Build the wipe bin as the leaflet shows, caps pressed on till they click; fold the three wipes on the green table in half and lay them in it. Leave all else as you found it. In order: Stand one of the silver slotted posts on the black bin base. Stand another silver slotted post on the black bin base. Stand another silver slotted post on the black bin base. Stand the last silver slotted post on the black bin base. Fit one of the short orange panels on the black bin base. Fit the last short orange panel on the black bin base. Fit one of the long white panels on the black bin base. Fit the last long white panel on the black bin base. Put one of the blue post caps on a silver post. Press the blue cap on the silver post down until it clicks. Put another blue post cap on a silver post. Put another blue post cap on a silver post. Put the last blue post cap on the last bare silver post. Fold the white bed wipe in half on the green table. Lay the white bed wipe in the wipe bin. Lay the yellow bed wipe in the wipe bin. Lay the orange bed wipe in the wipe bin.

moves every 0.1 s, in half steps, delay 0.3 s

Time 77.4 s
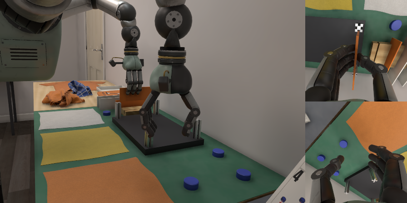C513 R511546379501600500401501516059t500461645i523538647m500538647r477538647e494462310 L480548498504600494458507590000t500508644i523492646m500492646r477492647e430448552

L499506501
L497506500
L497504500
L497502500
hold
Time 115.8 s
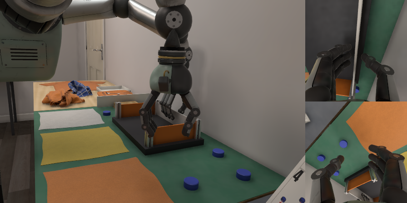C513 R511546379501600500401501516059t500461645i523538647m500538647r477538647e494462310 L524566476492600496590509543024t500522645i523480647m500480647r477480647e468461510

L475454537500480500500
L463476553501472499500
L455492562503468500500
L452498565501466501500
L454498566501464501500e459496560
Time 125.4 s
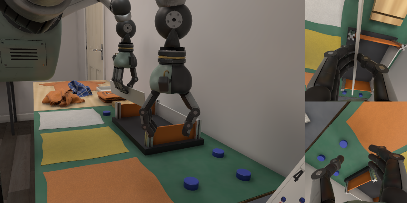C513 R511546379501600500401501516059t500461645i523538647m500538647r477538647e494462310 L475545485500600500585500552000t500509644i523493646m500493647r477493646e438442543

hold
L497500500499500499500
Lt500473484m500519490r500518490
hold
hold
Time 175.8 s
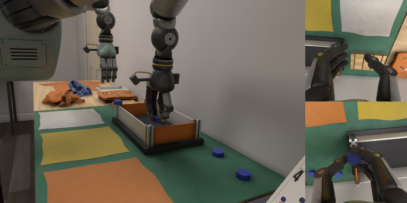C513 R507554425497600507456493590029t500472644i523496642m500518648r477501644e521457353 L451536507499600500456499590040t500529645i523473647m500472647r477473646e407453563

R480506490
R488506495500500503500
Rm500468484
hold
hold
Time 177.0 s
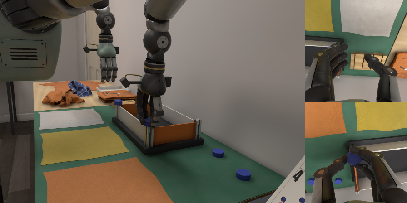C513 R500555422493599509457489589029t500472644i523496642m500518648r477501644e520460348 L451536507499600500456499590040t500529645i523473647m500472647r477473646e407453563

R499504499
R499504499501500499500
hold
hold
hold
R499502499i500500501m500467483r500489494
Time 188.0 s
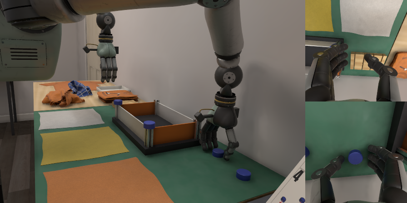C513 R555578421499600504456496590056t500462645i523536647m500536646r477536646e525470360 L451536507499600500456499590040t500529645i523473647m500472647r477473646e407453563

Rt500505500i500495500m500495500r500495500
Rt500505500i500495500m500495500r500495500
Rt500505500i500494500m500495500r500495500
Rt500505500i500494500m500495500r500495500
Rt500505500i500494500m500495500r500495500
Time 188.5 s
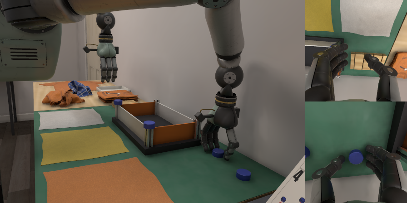C513 R555578420498600504457496590049t500464645i523530647m500530647r477531647e525470360 L451536507499600501456499590040t500529645i523473647m500472647r477473646e407453563

Rt500505500i500494500m500495500r500495500
Rt500505500i500494500m500495500r500495500
Ri500494500m500495500r500495500
Rt500506500i500494500m500495500r500495500
Ri500494500m500495500r500495500
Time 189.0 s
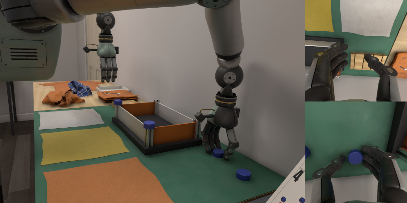C513 R555578420499600504457496590041t500465645i523521647m500523647r477523646e525470360 L451536507499600501456499590040t500529645i523473647m500472647r477473646e407453563

Rt500501500i500494500m500495500r500495500
Ri500494500m500495500r500495500
Ri500494500m500495500r500495500
Ri500494500m500500499r500495500
R497502500i500494500m500501500r500495500
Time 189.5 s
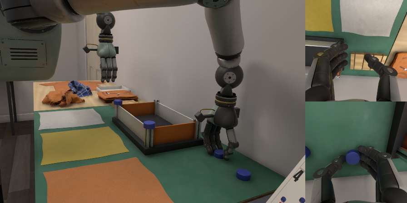C513 R555578420499600504457496590034t500465645i523513647m500517647r477516647e525470360 L451536507499600501456499590040t500529645i523473647m500472647r477473646e407453563

Rt500501500r500495500
Rr500495500
Rr500495500
Rt500507499i500497499m500496499r500498499
Rt500520495i500491495m500490496r500492496
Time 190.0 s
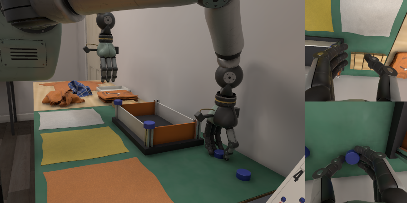C513 R555578421498600504457496590034t500464645i523505647m500516647r477509647e525470360 L451536507499600500456499590040t500529645i523473647m500472647r477473646e407453563

Rt500533489i500485492m500484494r500487493
Rt500534487i500484492m500482492r500487493
Rm500477490r500488494
Rt500529488i500494498m500471488r500490496
Ri500500502m500465485r500494498
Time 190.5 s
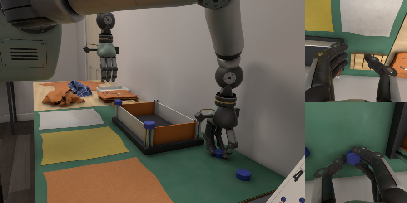C513 R555578421498600504457495590029t500471644i523496643m500517647r477501644e525470360 L451536507499600500456499590040t500529645i523473647m500472647r477473646e407453563

Ri500504504m500464484r500494498
R499496499
R499486499
R499464499
R497438500i500505503m500463482
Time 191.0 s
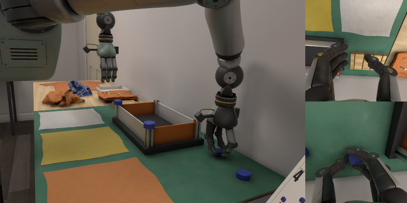C513 R555578421498600505457495590028t500475643i523487640m500521648r477496642e525470360 L451536507499600500456499590040t500529645i523473647m500472647r477473646e407453563

R497422500
R497420500e491458498
R495424509i500506503
R490432526
R485446543503500503500i500506504m500462481
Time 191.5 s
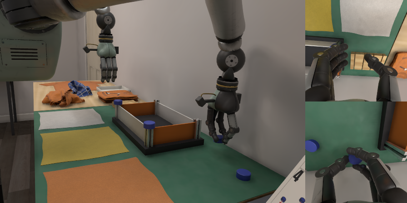C513 R554565421498600505457495590028t500476643i523488641m500521648r477496642e524465357 L451536507499600500456499590040t500529645i523473647m500472647r477473646e407453563

R479468559504498504500
R476484568506498503500
R475492572506500503500
R478494561506500503500e505498542
R484496539506500503500
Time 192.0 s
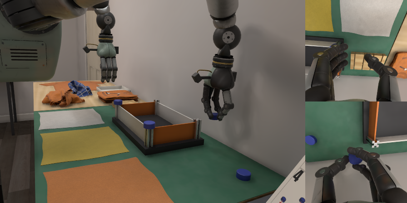C513 R551551432497600507456492589028t500476643i523490642m500521648r477496642e523458361 L451536507499600501456499590040t500529645i523473647m500472647r477473646e407453563

R490496520m500461480r500496498
Ri500506503r500494496
R499498501
hold
hold
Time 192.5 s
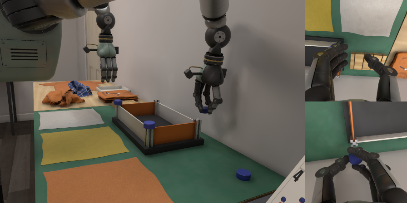C513 R547550444495599511456488589028t500476643i523490642m500521648r477494642e524457369 L451536507499600500456499590040t500529645i523473647m500472647r477473646e407453563

R496500496t500525490m500461479r500496498
R491504495501500501500
R484508491506500503500
R478512488507500504500
R477516487507500504500i500506503m500460478
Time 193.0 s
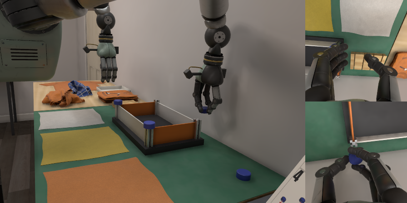C513 R547550443495599511456487589028t500476643i523491643m500521648r477494641e524457369 L451536507499600500456499590040t500529645i523473647m500472647r477473646e407453563

R478518488506500503500
R485514492504500501500
R493510496
Rt500524490i500507504
hold
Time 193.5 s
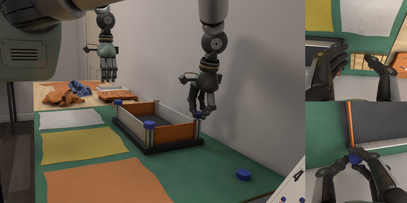C513 R542555441492598517457481588028t500476643i523491643m500521648r477494641e524461362 L451536507499600500456499590040t500529645i523473647m500472647r477473646e407453563

R499498499
hold
hold
Ri500507504m500459477
hold
R500498497
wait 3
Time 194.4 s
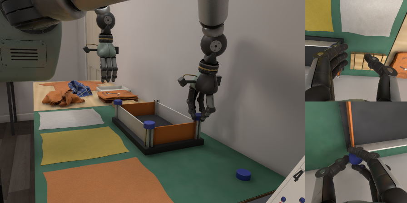C513 R541556441492598517457481588028t500476643i523491644m500521648r477494641e524462361 L451536507499600500456499590040t500529645i523473647m500472647r477473646e407453563

R496500499
Rt500524491i500508504m500460477
R496500499
R499502499
R499504499
R499504499
hold
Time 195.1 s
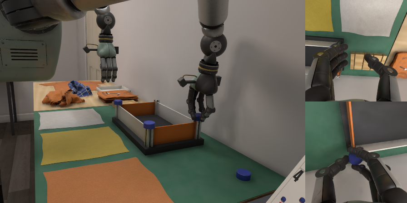C513 R541556441492598517457481588028t500476643i523491644m500521648r477494641e524462361 L451536507499600500456499590040t500529645i523473647m500472647r477473646e407453563

Ri500509505
hold
hold
R499500499
R499504499i500507503
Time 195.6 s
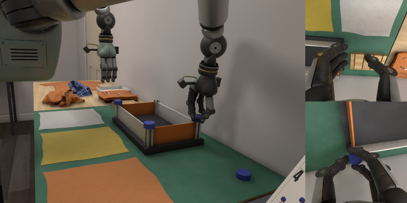C513 R541557441492598517457481588028t500476643i523492644m500521648r477493641e524463361 L451536507499600500456499590040t500529645i523473647m500472647r477473646e407453563

hold
hold
R499504499
R499506499
R499506499
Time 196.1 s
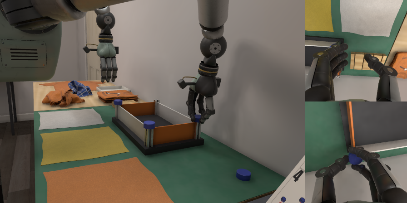C513 R541557441492598517457481588028t500476643i523492645m500521648r477493641e524463361 L451536507499600500456499590040t500529645i523473647m500472647r477473646e407453563

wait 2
R497508497
R497510497
R497514497
R499516499
R497516497i500501500m500461479r500498499
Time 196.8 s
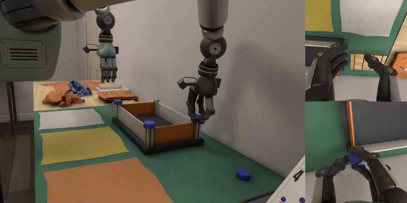C513 R541557441492598517457481588028t500476643i523493645m500521648r477493641e524463361 L451536507499600500456499590040t500529645i523473647m500472647r477473646e407453563

R497518497
hold
Rt500527488i500487491m500473491r500496497
hold
hold
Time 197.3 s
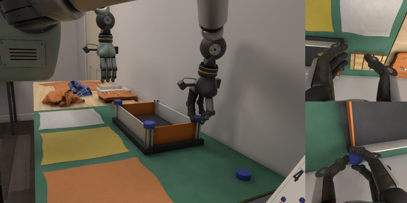C513 R541558441492598518457481588028t500476643i523496646m500521647r477494641e524464361 L451536507499600500456499590040t500529645i523473647m500472647r477473646e407453563

R497510497t500524490i500495497m500469489
R494504497
R496498499
R496494499
R499488499t500523490m500466488r500493497
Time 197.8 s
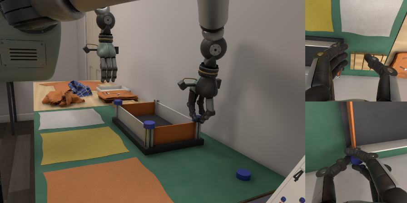C513 R541558441492598518457481588028t500480641i523484638m500525649r477495641e524464361 L451536507499600500456499590040t500529645i523473647m500472647r477473646e407453563

R499486499t500518493i500503501m500469489r500495498
R501488501t500514496i500505503m500471491r500498500
R503494503t500513495m500469489r500504503
Rt500516494i500502501m500468489r500504503
hold
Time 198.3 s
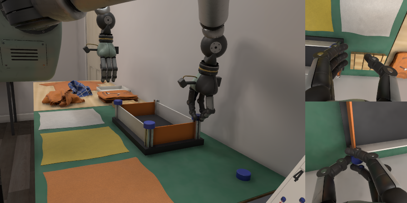C513 R541556441492598517457481588028t500480642i523486639m500526650r477490639e524463361 L451536507499600500456499590040t500529645i523473647m500472647r477473646e407453563

Rt500518493m500468489r500503502
Rt500519492i500499500m500467488r500502502
R499498499
R500496494
R501494493
R501494493
hold
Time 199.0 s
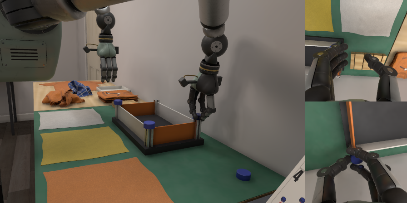C513 R542556441492598518457481588028t500480642i523487640m500525650r477490640e524463361 L451536507499600500456499590040t500529645i523473647m500472647r477473646e407453563

Rt500520491m500466487
Rt500523489i500498498m500464486r500501500
Rt500525488i500497498m500463485r500500501
R496500496e500494506
R493502496m500462485
R494504497m500461485
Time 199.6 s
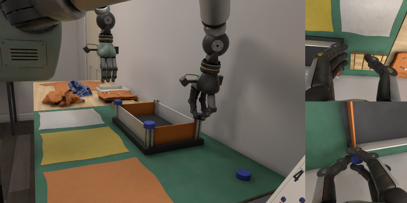C513 R542555440492598518457480588028t500480642i523486639m500526650r477490640e524463360 L451536507499600500456499590040t500529645i523473647m500472647r477473646e407453563

R498508496
R500508497
R500508497m500459484r500499500
hold
R497500497
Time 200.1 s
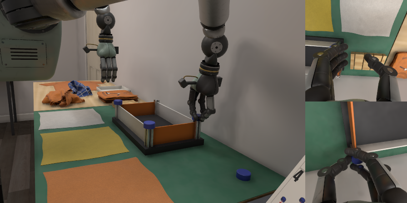C513 R541557440492598518457480588028t500481642i523484638m500527651r477490641e524462360 L451536507499600500456499590040t500529645i523473647m500472647r477473646e407453563

Rm500460484r500496497
hold
Rt500518492m500474492
Rt500506498m500489498r500501501
Rt500499500m500499500r500503502
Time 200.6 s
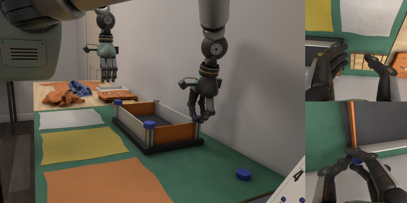C513 R541558440492598518457480588028t500481642i523484638m500527651r477487640e524463360 L451536507499600500456499590040t500529645i523473647m500472647r477473646e407453563

Ri500501500m500499500r500504502
Rt500499500m500500499r500504502
Ri500502500r500503501
Rt500497500i500504501m500502500r500504501
Rt500491501i500514504m500501498r500514503
Rt500486502i500521506m500500497r500522504
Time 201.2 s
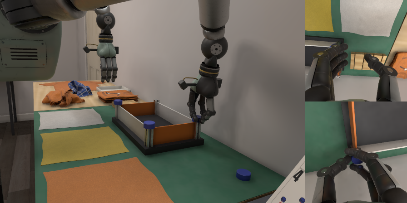C513 R541558440492598518457481588032t500479643i523485638m500529651r477490641e524463360 L451536507499600500456499590040t500529645i523473647m500472647r477473646e407453563

Rt500485502i500532507m500501496r500536504
Rt500485501i500538506m500501495r500543503
Rt500486501i500540507m500503496r500546500
Rt500490500i500548505r500540497
Rt500495500i500527502m500500499r500515500
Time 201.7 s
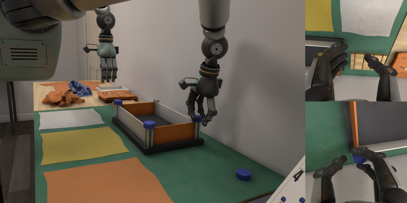C513 R542558439492598517457481588052t500466645i523500640m500536648r477512644e524463360 L451536507499600501456499590040t500529645i523473647m500472647r477473646e407453563

Rt500499500i500505500m500499502r500493502
Rt500501500i500494501m500499502r500485504
Rt500502500
Rt500503500i500496500r500493501
Rt500503500
